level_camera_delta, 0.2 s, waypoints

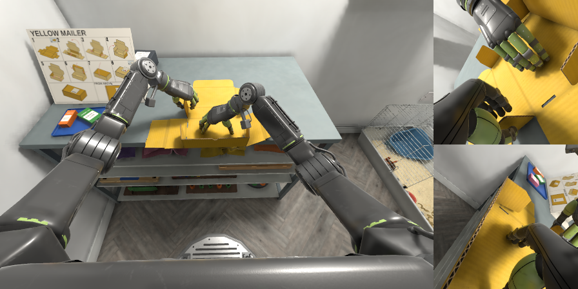R 2 522 449, -2 99 11, -100 -2 4, 96, tips 16 -13 123, 21 106 124, 4 106 125, -13 107 122, -28 104 102. L -128 482 557, 0 95 31, -100 0 -3, 24, tips 15 -28 124, 21 -66 125, 4 -67 126, -12 -67 122, -27 -69 110. Base. Head -1 54. Camera 536, 0 81 59, 100 0 0

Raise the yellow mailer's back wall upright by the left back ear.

R503515499498500496500t499502501i500501500m499501502r500499499l500500500 L499501502500500500501t500500500i500500500m500500500r500500500l500500500 B500500500
